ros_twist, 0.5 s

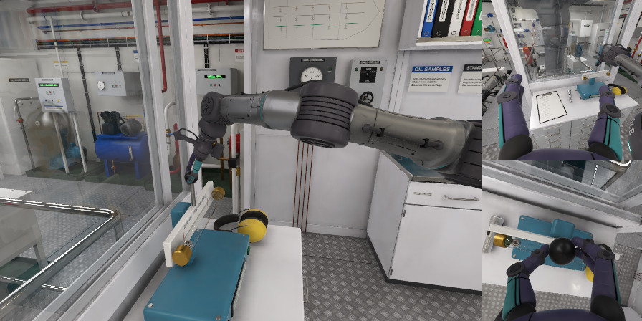R 318 -592 312, 30 -32 -90, -45 -88 16, 24, tips 0 -18 95, 8 16 96, -8 18 97. L 256 112 538, 53 -84 -7, -84 -53 -10, 83, tips 0 50 96, 8 -49 97, -8 -49 97. Camera 525 -69 532, -52 -79 -31, -83 55 0

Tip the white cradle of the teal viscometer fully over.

right_twist: {linear: {x: -0.040, y: -0.042, z: -0.008}, angular: {x: 0.19, y: -0.19, z: 0.00}}
right_gripper: {position: 0.009}
right_thumb: {thumb_x: 0.000, thumb_y: 0.000, thumb_z: 0.000}
right_index: {index_x: 0.000, index_y: 0.000, index_z: 0.000}
right_middle: {middle_x: 0.000, middle_y: 0.000, middle_z: 0.000}
left_twist: {linear: {x: 0.000, y: 0.000, z: 0.000}, angular: {x: 0.00, y: 0.00, z: 0.00}}
left_gripper: {position: 0.083}
left_thumb: {thumb_x: 0.000, thumb_y: 0.000, thumb_z: 0.000}
left_index: {index_x: 0.000, index_y: 0.000, index_z: 0.000}
left_middle: {middle_x: 0.000, middle_y: 0.000, middle_z: 0.000}
